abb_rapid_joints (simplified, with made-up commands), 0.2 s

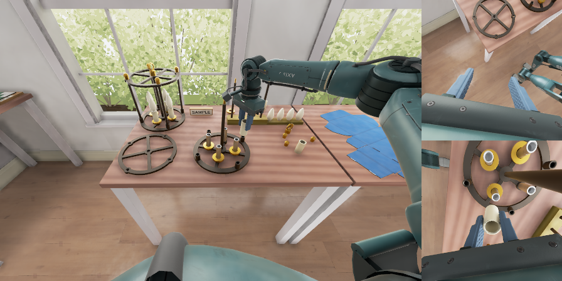R joints 102 36 -107 71 -79 84 -76, 570 -248 165, 1 -2 -100, 94 33 0, 28. L joints 129 74 -104 82 -64 97 -43, 453 433 354, 24 -35 -90, -82 -57 0, 68. Torso joints 379. Base. Camera 112 -17 515, 74 -16 -66, -21 -98 0
T_ROB_R: MoveAbsJ [101.5,35.7,-106.6,71.3,-78.9,84.1,-75.7], v10, fine, tool0;
T_ROB_R: g_MoveTo 28.3;
T_ROB_L: MoveAbsJ [129.4,74.5,-104.5,81.9,-64.3,97.0,-42.6], v10, fine, tool0;
T_ROB_L: g_MoveTo 67.9;
Set_torso [378.7];
Set_base [0.0,0.0,0.0];

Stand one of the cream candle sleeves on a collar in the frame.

T_ROB_R: MoveAbsJ [99.5,32.5,-106.6,69.4,-79.3,82.2,-74.2], v150, fine, tool0;
T_ROB_R: g_MoveTo 24.9;
T_ROB_L: MoveAbsJ [129.5,74.5,-104.5,81.9,-64.2,97.0,-42.5], v10, fine, tool0;
